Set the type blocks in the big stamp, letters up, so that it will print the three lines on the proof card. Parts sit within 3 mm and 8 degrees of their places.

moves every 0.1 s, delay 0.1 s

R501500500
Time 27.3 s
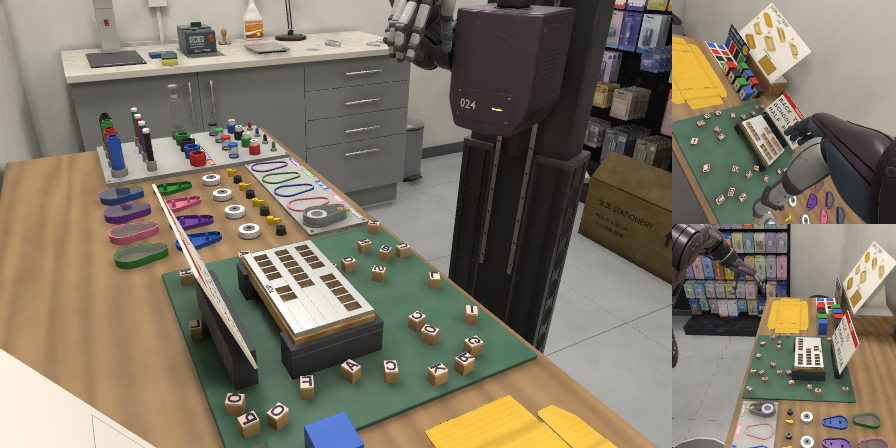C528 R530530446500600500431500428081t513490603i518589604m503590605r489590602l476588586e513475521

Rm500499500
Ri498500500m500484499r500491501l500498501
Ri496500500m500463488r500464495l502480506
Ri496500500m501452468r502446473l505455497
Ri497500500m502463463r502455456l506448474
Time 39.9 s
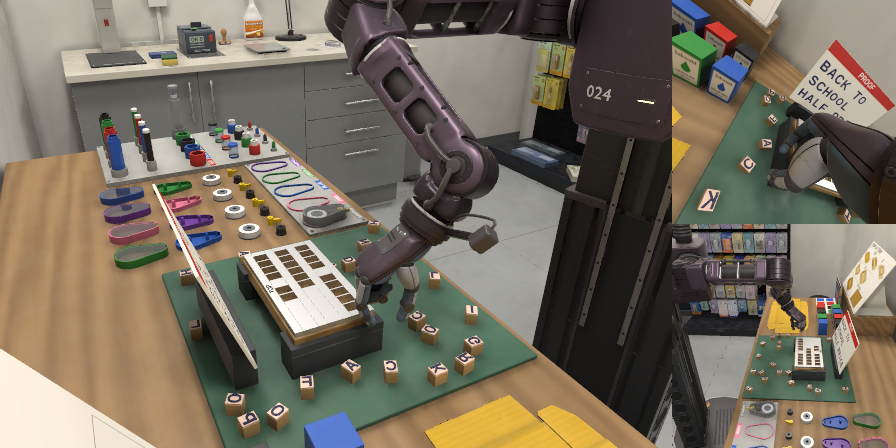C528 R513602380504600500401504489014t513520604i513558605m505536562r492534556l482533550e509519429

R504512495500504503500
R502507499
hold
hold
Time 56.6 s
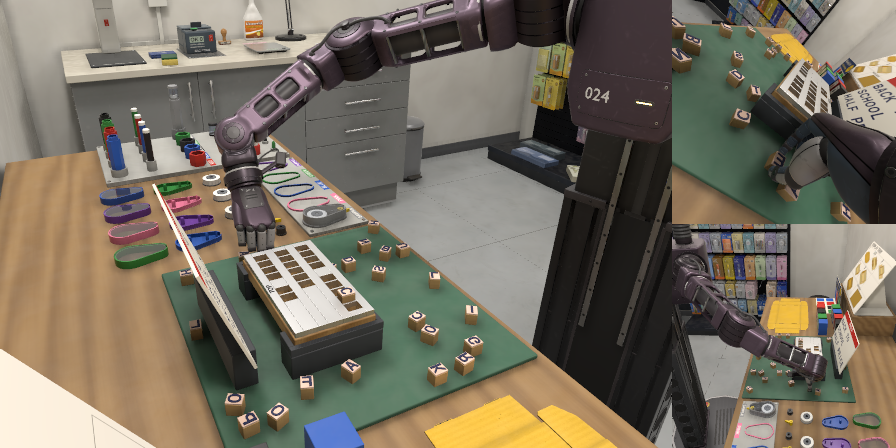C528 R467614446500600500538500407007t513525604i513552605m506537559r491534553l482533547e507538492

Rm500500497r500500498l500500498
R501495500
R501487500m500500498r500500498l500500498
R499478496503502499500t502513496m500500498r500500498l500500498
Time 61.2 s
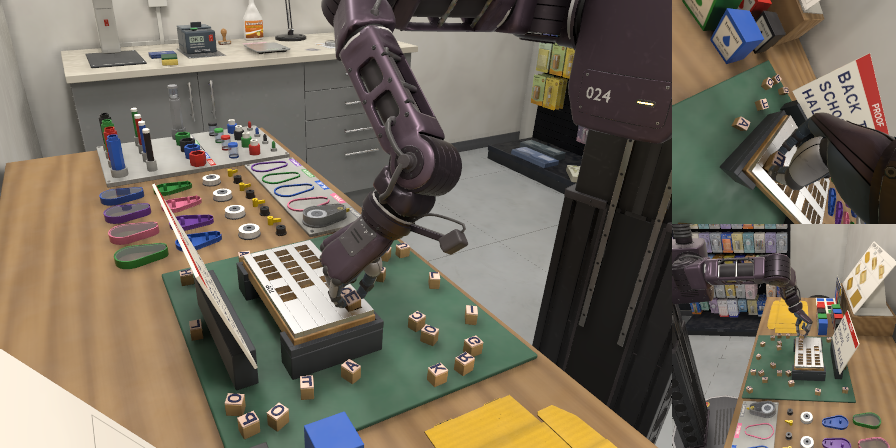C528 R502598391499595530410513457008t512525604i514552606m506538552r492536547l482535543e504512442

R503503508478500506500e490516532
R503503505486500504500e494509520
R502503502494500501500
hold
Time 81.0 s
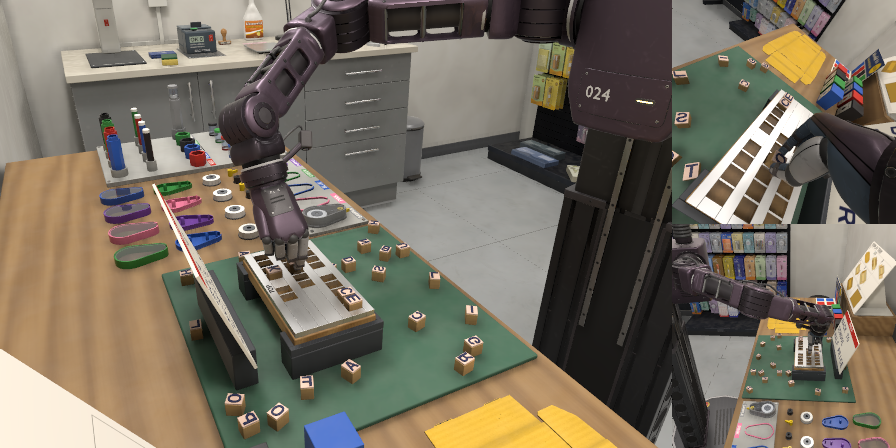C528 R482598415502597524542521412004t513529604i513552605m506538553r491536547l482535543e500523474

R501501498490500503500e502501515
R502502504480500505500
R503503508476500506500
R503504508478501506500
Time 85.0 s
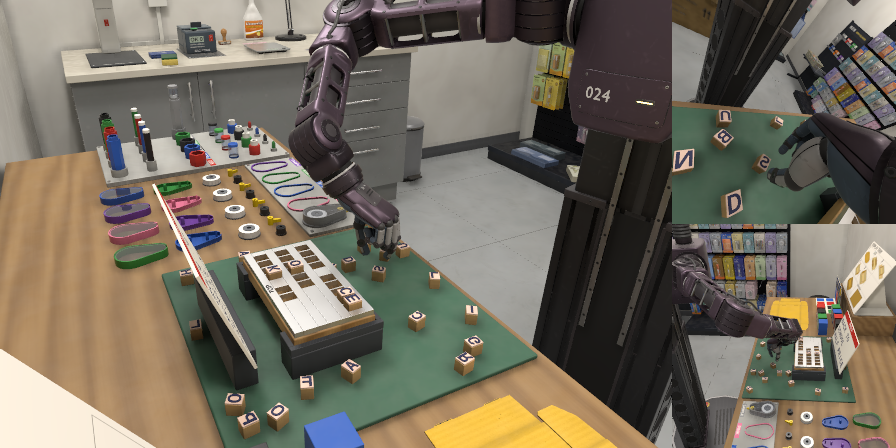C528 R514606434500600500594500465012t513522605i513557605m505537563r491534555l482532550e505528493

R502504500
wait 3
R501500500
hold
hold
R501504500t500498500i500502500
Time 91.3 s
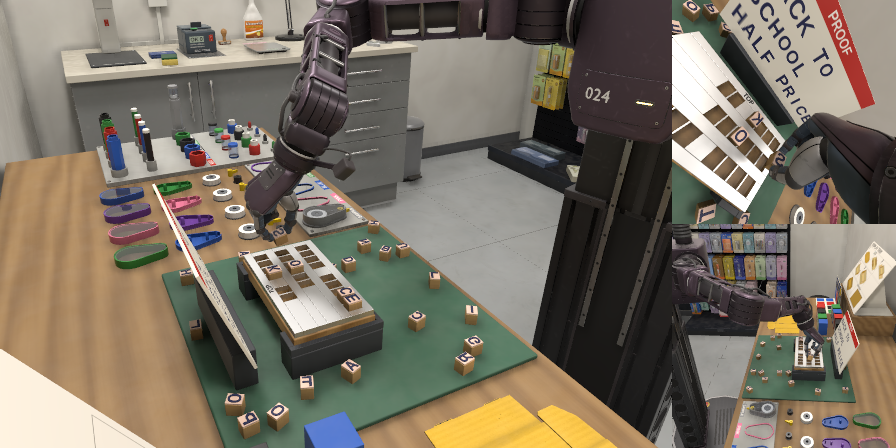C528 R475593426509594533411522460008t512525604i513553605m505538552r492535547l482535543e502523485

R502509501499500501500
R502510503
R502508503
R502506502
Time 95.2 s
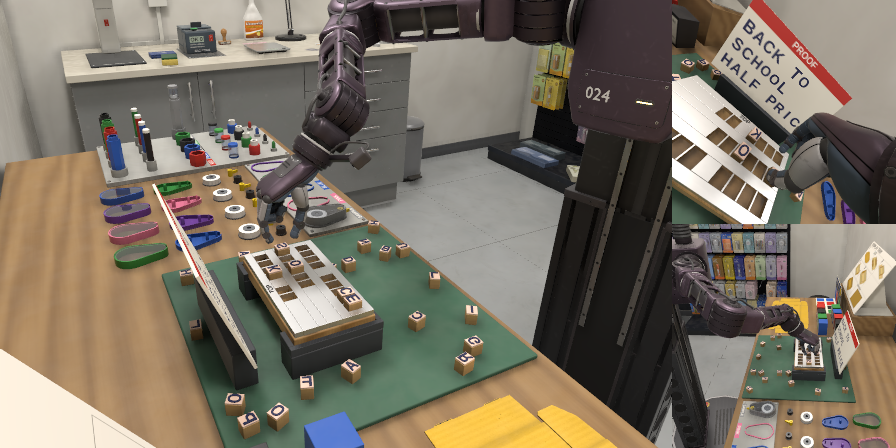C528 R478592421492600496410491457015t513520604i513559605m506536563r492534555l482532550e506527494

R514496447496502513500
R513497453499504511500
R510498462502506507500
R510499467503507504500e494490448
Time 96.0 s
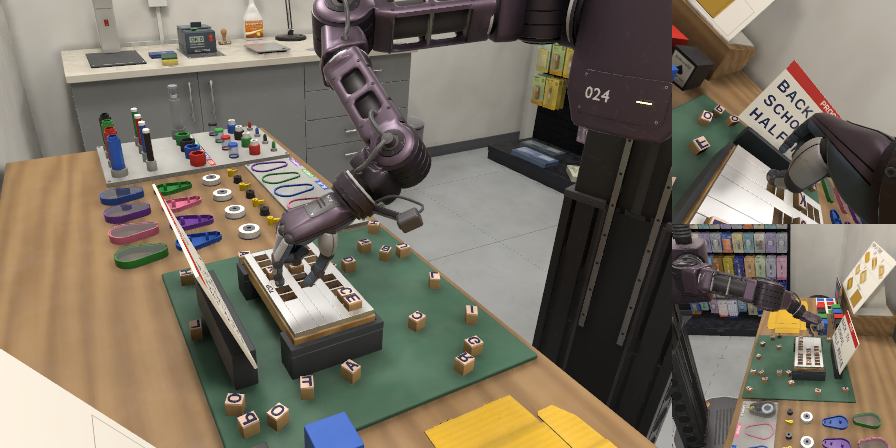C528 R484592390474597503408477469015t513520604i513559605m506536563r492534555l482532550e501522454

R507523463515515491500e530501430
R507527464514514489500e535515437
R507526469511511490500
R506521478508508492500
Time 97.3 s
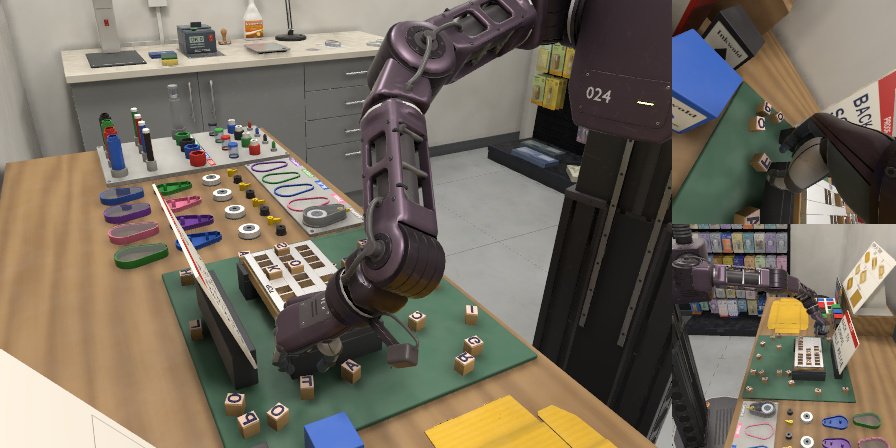C528 R488608370498594534400500492015t513520604i513559605m506536563r492534555l482532550e520531416

R502509500t501507499i501493499m500501498r500500499l500501499
R502513500t500502500i500497500m500501500r500499501l500501500
R501513500t500507499i500493499m500500499r500500499l500500499
R501510500t499498501i499502501m500500501r500500501l500500501
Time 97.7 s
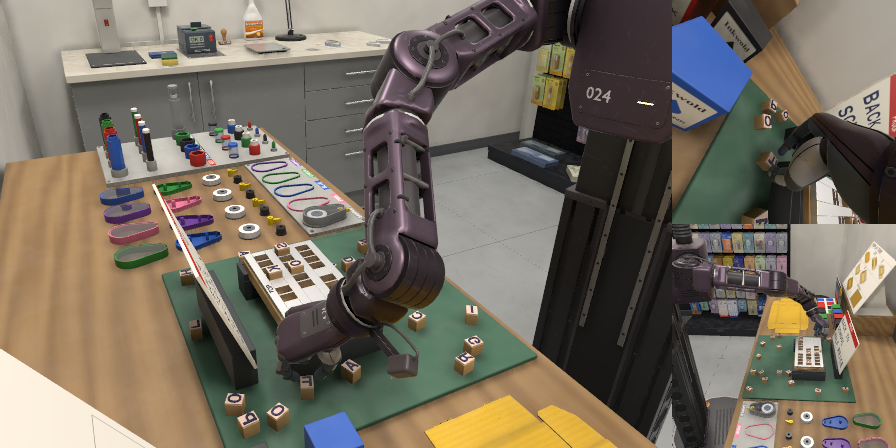C528 R488612370498594534400500492009t513524604i513554605m506537562r492534555l482533550e521533415

R501507501
R501503500i500504500
hold
hold
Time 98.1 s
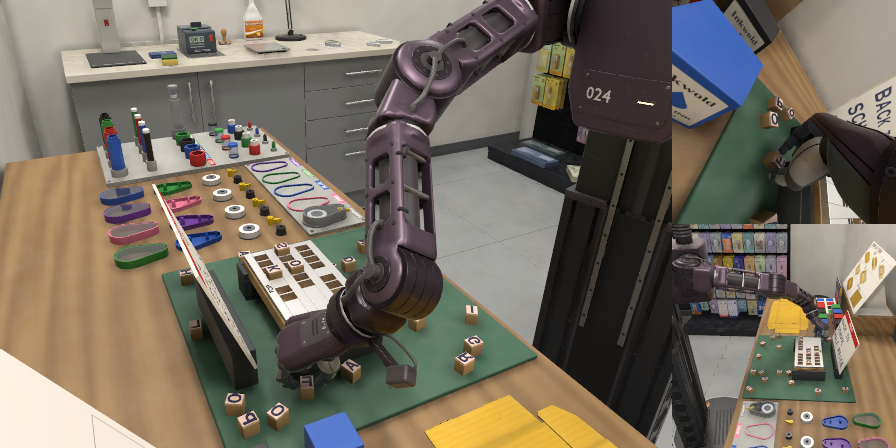C528 R488614370498594534400500492011t512522605i513556605m506537562r492534555l482533550e522536415

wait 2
Rt500507499i500496500
hold
Rt500506500i500496500
Rt500504500i500496500
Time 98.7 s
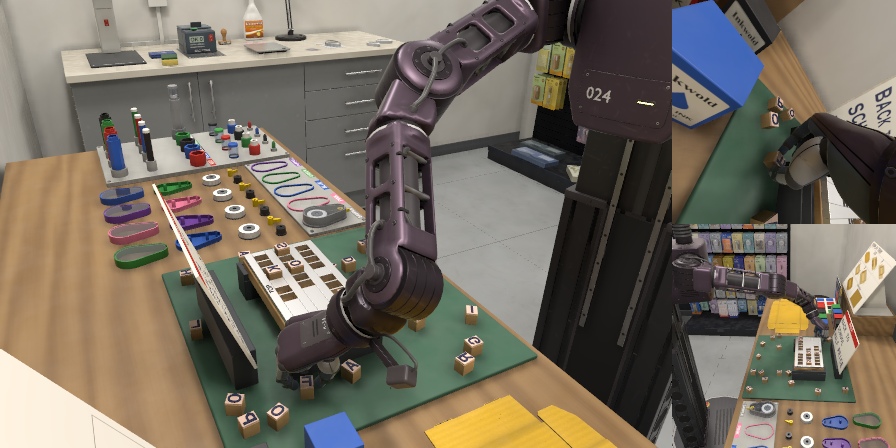C528 R488614370498594534400500492006t512527604i513554605m506537562r492534556l482533550e522536415

Rt501503499i501496499
Rt501508497i501491497m500500498r500500498l501500498
Rt502512495i502487495m500500497
Ri502488496r500500497
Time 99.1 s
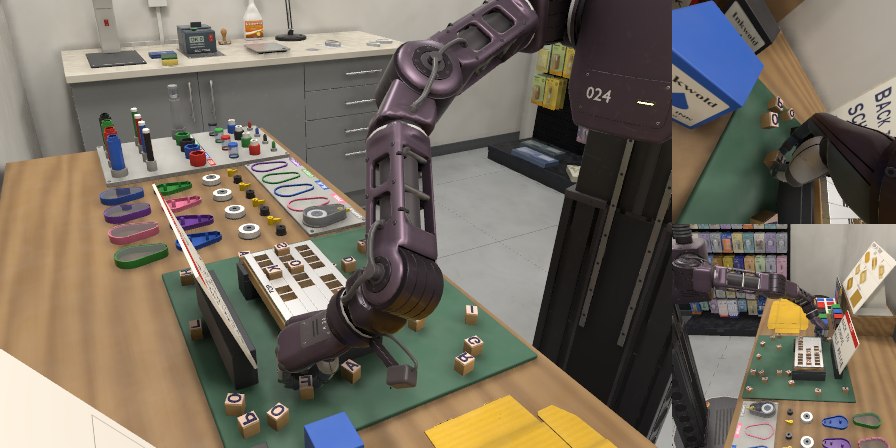C528 R488614370498594534400500492004t512528604i513552605m506537562r492534555l482533549e522536415

Rt501513496m500500497l500500498
Rm500500497r500500498
Rr500500498l500500498
Rm500500497r500500498l500500498
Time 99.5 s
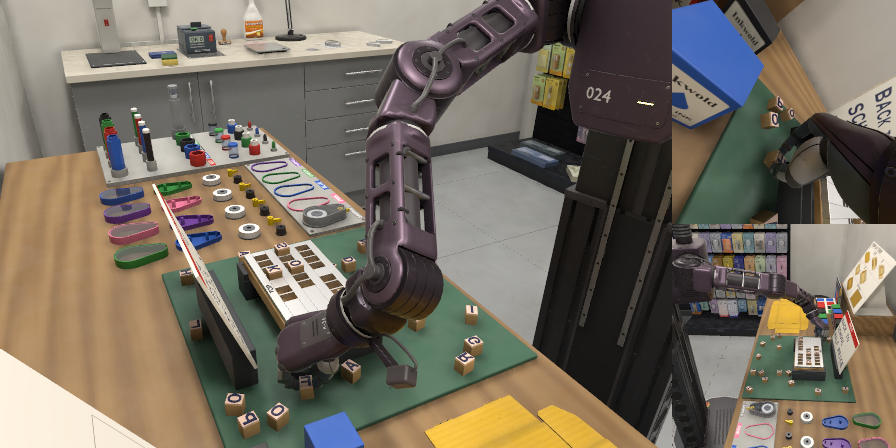C528 R488614370498594534400500492004t512528604i514552605m506537558r492534552l482533547e522536415

R501494501
R501486501499499501500i501488496m500500498r499500498l500501498
R501477502499495500500m500500498r499500498
R501471506499488498500e479465517
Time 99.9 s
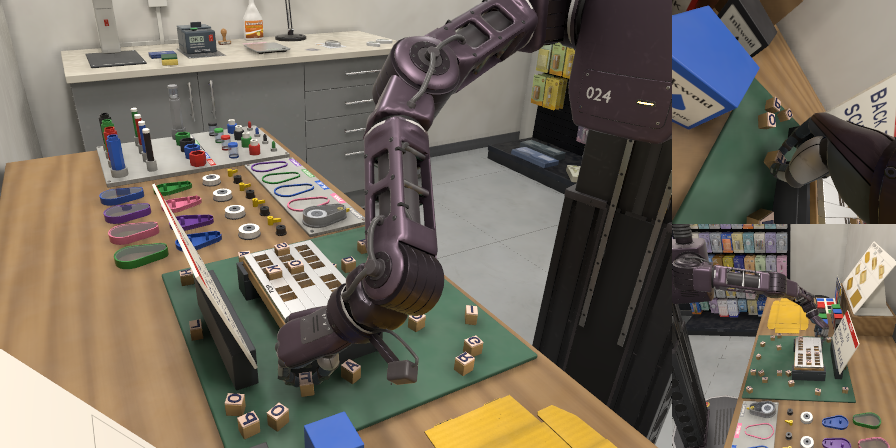C528 R488611370497594534400500491004t512528604i513552605m506537555r492534550l482534545e519532417

R501467510498480497500m500500498r500501498l500501498
R502466514498473495500
R503467516498469494500
R503470517499468494500e475475550
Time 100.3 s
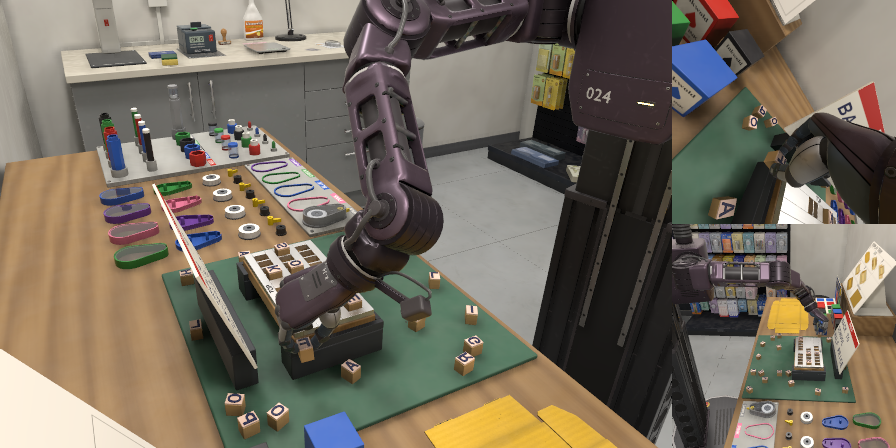C528 R488598374492595530408504462004t512528604i513552605m506537553r492535548l482535543e509516430

R503474518499470494500
R502480518500472495500m500501500r500501499e484490547
R502486521501473495500e487497548
R502490525501472495500e490496548
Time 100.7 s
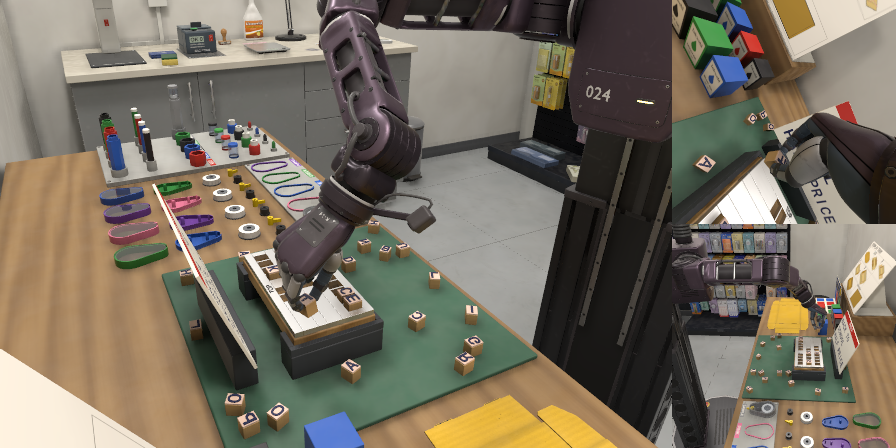C528 R488589381487596524431509428004t512528604i513552605m506537553r492535547l482535543e502511449

R502494530501470494500e493494548
R503498534502468494500e496498548
R503500536503467494500e498507550
R503500536504467495500e501507547
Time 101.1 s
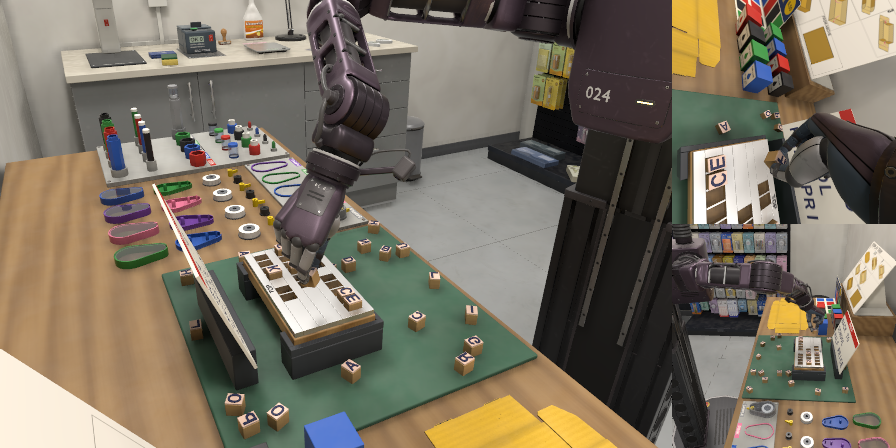C528 R489587392486597521462514409004t512528604i513552605m506538553r492536547l482535543e500510464

R502501535504467496500
R502503534505467496500
R502505532505468497500
R503508530505470497500
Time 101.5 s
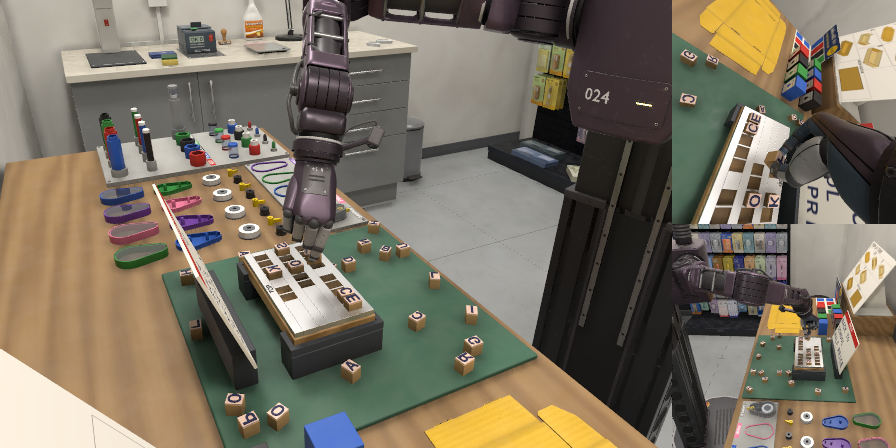C528 R489588408482597519512521403004t512528604i513552605m506538553r492536547l482535543e502512482

R503509525504475498500
R502508517503481499500
R501507510502488500500
R501506505502494500500
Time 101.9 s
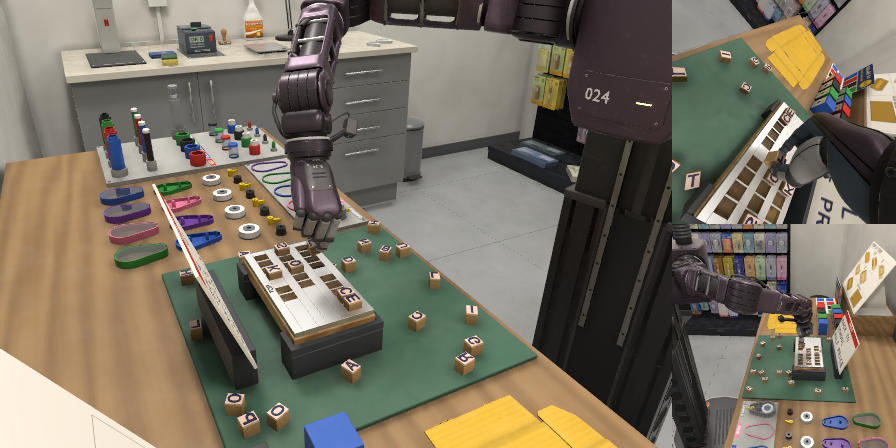C528 R490591416479596517540524412004t512528604i513552605m506538553r492536547l482535543e502515486

R501504502
hold
hold
hold
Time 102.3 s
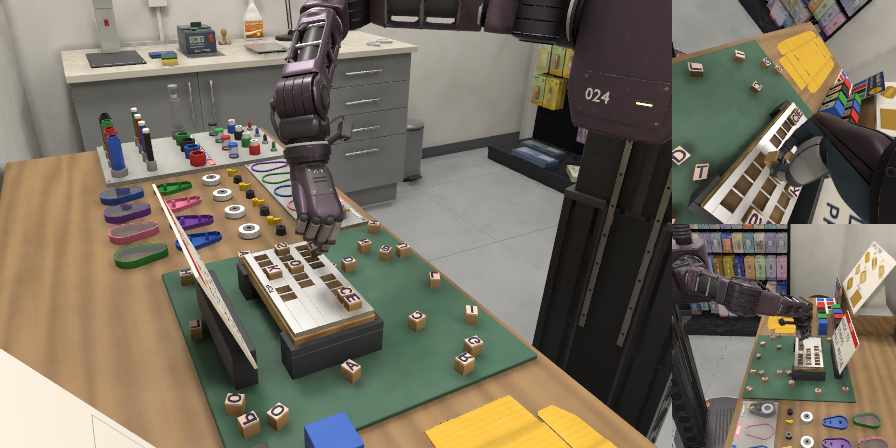C528 R490593418478596517545526414004t512528604i513552605m506538553r492536547l482535543e502516486

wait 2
R502500501499500501500
R502501501498500501500
R502505501498500501500
R502509501
R502510502
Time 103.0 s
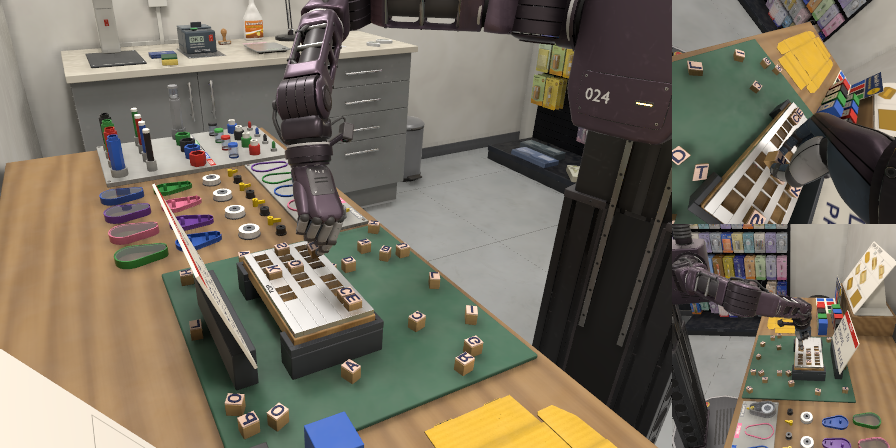C528 R490594418477596515544524414004t512528604i513552605m506538553r492536547l482535543e503517487

R502508503
R502505502
R501504500
R500502497
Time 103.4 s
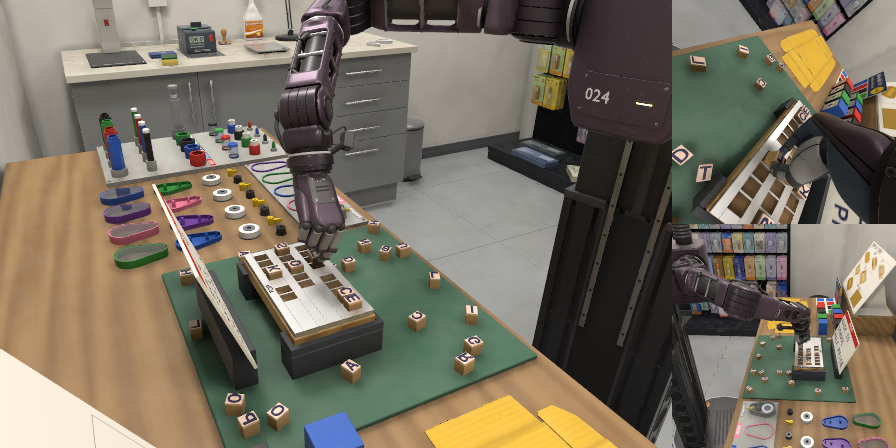C528 R490597419477596515544524414004t512528604i513552605m506538553r492536547l482535543e503518487

R500501495498500501500
R501502498490500503500e504502514
R503503504481500505500
R504504508476500506500
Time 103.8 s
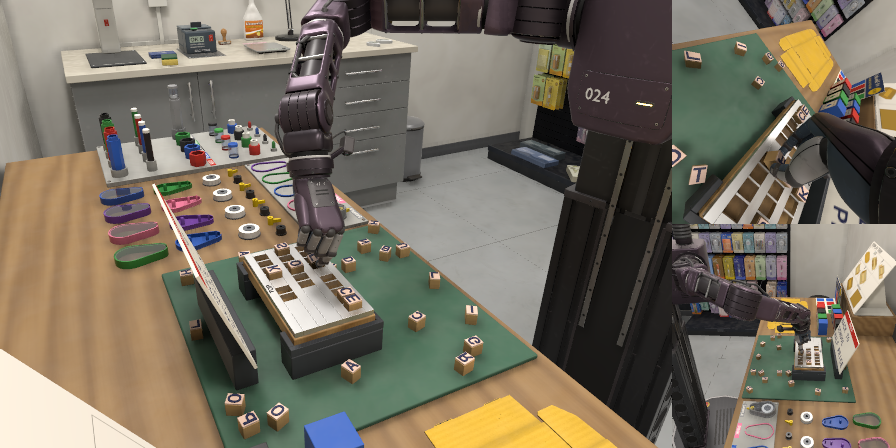C528 R490598418475597507544518412004t513528604i513552605m506538553r492536547l482535543e504519492

R503505508478500506500
R502504504486500504500
R502503502
hold
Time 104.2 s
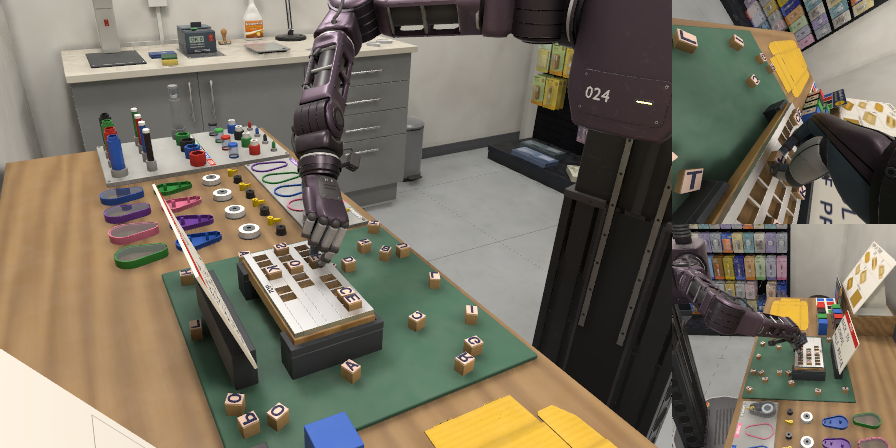C528 R490600420468593483543499410004t512528604i513552605m506538553r492536547l482535543e508524501

hold
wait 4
R501500499
hold
hold
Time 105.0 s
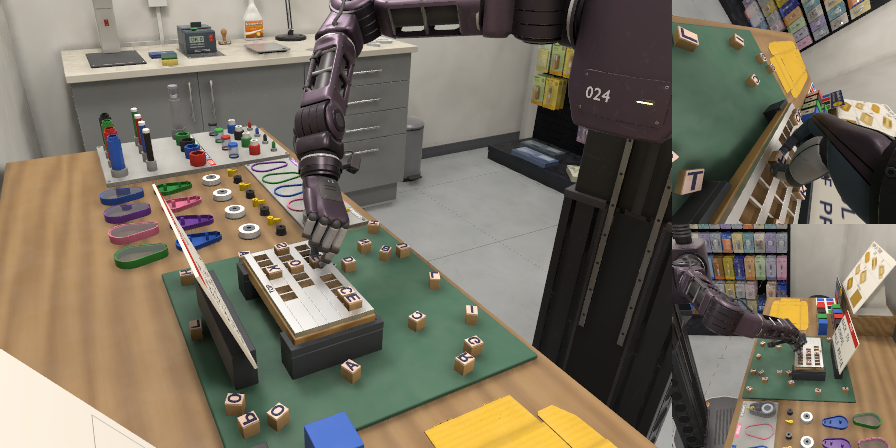C528 R490600420468593483543498410004t512528604i513552605m506538553r492536547l482535543e508524501

Rt501506498i501494498
Rt501500500i500499500
Rt500498500i500502500
Rt500497500i500504500
R502500499
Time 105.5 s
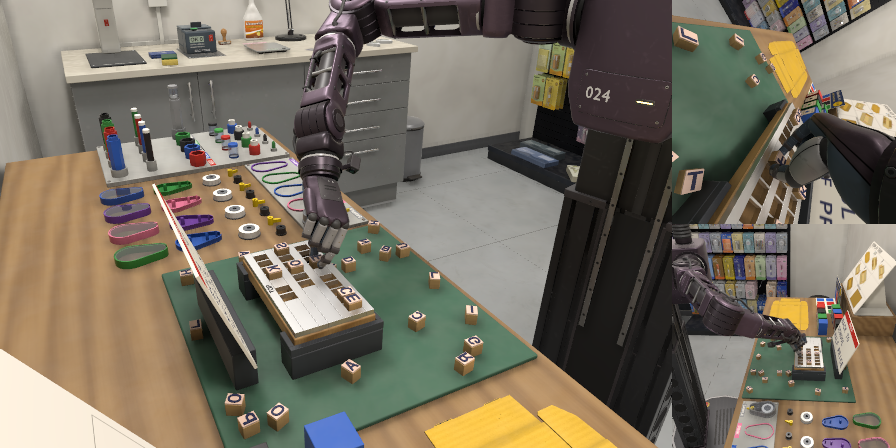C528 R490600420468593483543498410007t512526604i513553605m506538553r492536547l482535543e508524501

Rt500498500
hold
R501500499
Ri500501500
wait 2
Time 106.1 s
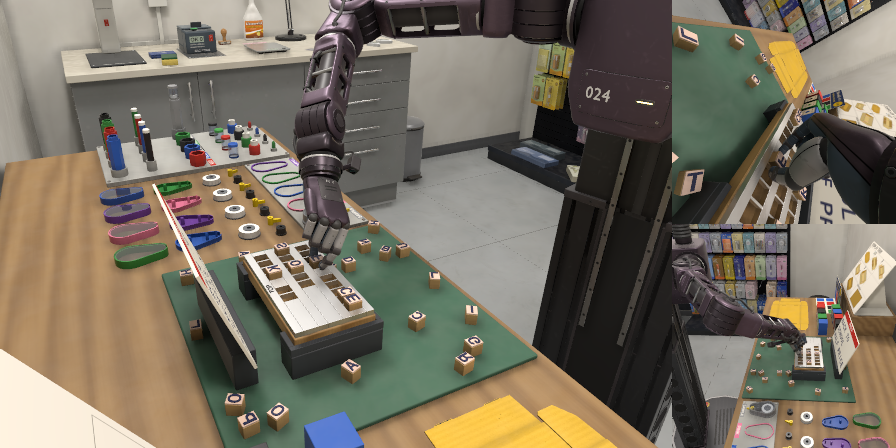C528 R491600420468593483543498410010t512524604i513556605m506538553r492536547l482535543e508524500

R501492499
R501485500
R503480505501500497500t500499500m500499503r500499502l500500501
R506480511503500494500t500498500m500499506r500498505l500498505
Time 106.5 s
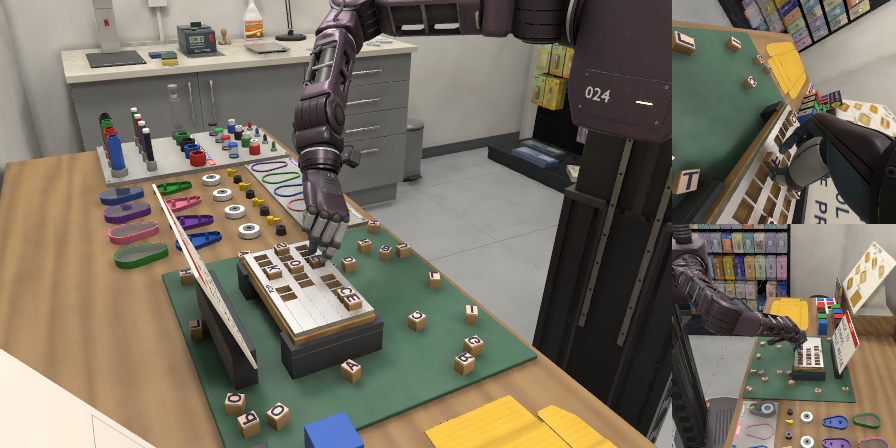C528 R490597420469593483543498410011t512524604i513556605m506538553r492536547l482535543e508523502

R510484521505500490500m500498506r500500504l500499504
R512488528507500486500m499500505r500499503l501498503
R515493535508499484500m499500504r500500502l501499502
R517497540508500484500m500500502l501499502
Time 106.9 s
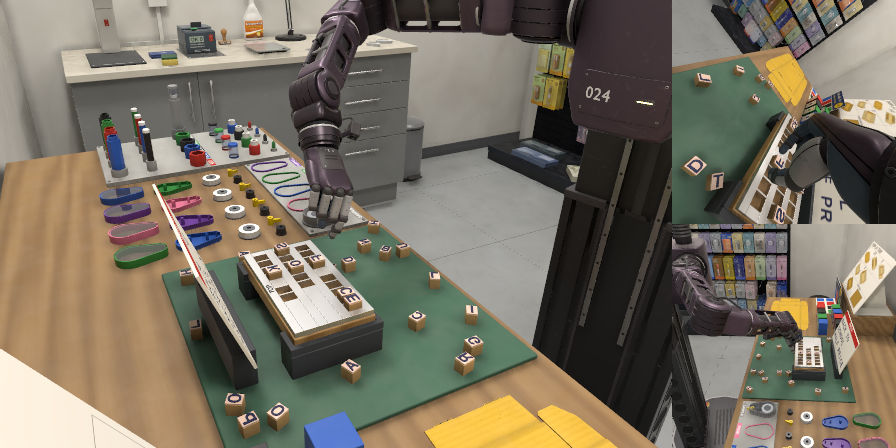C528 R495591429483598490543498410012t512522604i513557605m505536560r492534551l482533547e512521508

R519506542506506487500m500500502r500500502
R520513543504512491500l500500502
R521517545503520493500r500500502
R522518546503525492500
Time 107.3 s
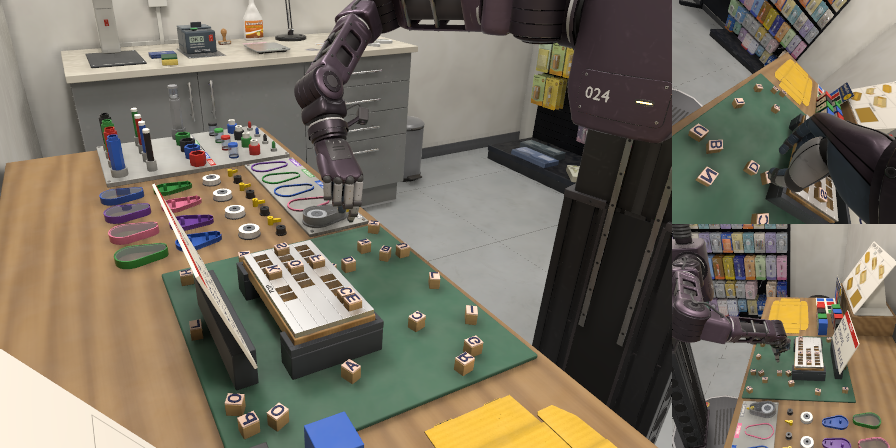C528 R503595449500600498529498404012t512522604i513557605m505536562r492534554l482532549e524522522

R522519547503529491500r500500502e542501534
R520518545502529491500e542500530
R518517541501526492500e539499525
R515515535500522493500
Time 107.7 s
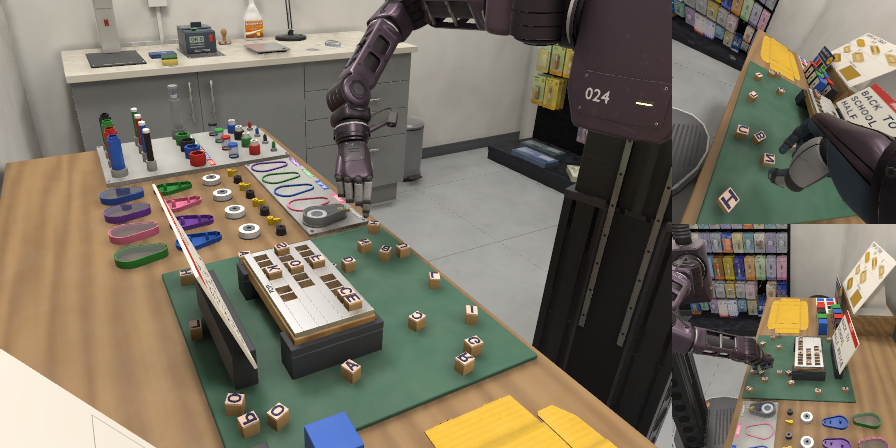C528 R512602467512599498490499400012t512522604i513557605m505536562r492534556l482533550e540521534

R511513525500516495500
R507511516500511497500
R503508507500505498500
R501506502
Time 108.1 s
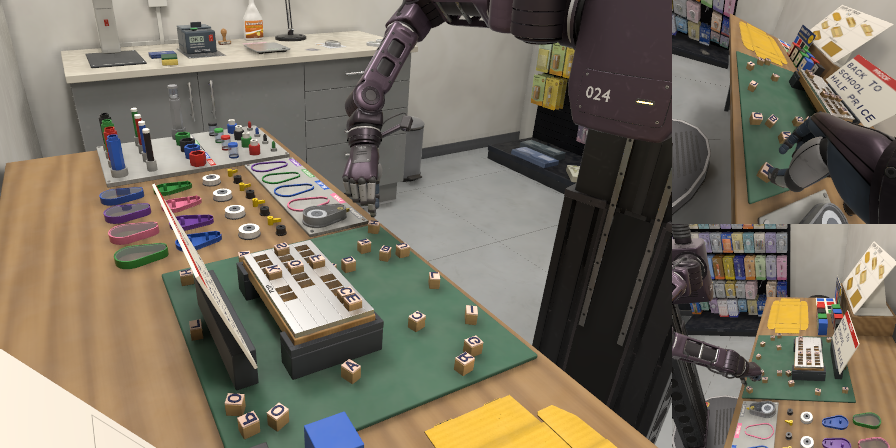C528 R516607475517598495473499404012t512522604i513557605m505536562r492534556l482533550e546521537

hold
hold
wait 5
R500499498
R499499497
